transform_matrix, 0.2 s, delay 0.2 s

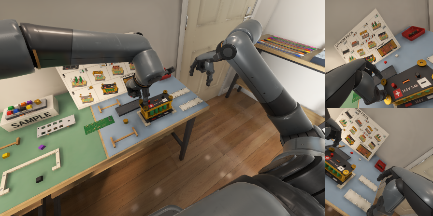R 514 -383 178, 1 1 -100, 99 16 1, 53, tips 17 -1 124, 28 93 126, 6 44 75, -13 40 67. L 545 -113 121, 0 0 -100, -95 -31 0, 17, tips 17 -23 123, 26 -69 125, 6 -44 75, -13 -40 66. Base. Camera 124 -32 505, 63 -27 -73, -39 -92 0
right matrix: -0.157 0.988 0.008 0.514 0.988 0.157 0.008 -0.383 0.007 0.009 -1.000 0.178; gripper: 0.053; thumb: 0.017 -0.001 0.124; index: 0.028 0.093 0.126; middle: 0.006 0.044 0.075; ring: -0.013 0.040 0.067
left matrix: 0.311 -0.950 -0.002 0.545 -0.950 -0.311 -0.001 -0.113 0.000 0.002 -1.000 0.121; gripper: 0.017; thumb: 0.017 -0.023 0.123; index: 0.026 -0.069 0.125; middle: 0.006 -0.044 0.075; ring: -0.013 -0.040 0.066
base: 0.000 0.000 0.000

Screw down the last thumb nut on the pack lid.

right matrix: -0.157 0.988 0.008 0.514 0.988 0.157 0.009 -0.383 0.007 0.009 -1.000 0.178; index: 0.028 0.092 0.125
left matrix: 0.546 -0.838 -0.002 0.557 -0.838 -0.546 0.002 -0.111 -0.003 0.000 -1.000 0.121; thumb: 0.017 -0.022 0.123; middle: 0.006 -0.044 0.074; ring: -0.013 -0.040 0.067
